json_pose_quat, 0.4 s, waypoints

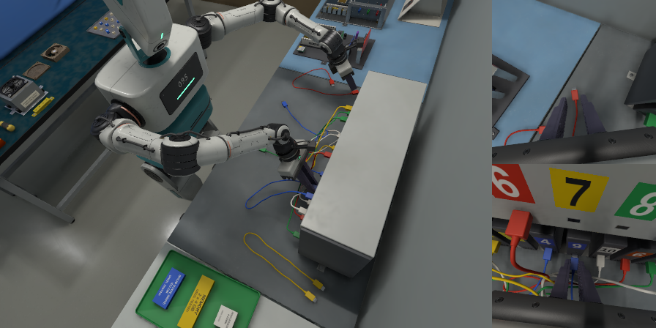R 604 -31 62, 48 -1 -88, -1 -100 0, 16. L 583 477 61, 36 28 -89, 60 -80 0, 30. Base. Camera 712 -481 968, -33 41 -85, 88 46 -13
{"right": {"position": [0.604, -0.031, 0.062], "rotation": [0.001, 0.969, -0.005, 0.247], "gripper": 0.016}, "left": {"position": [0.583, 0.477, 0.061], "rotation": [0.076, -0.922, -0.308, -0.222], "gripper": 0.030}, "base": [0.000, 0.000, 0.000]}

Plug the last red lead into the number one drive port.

{"right": {"position": [0.607, -0.031, 0.061], "rotation": [0.001, 0.969, -0.003, 0.247], "gripper": 0.000}, "left": {"position": [0.587, 0.480, 0.050]}, "base": [0.000, 0.000, -0.001]}
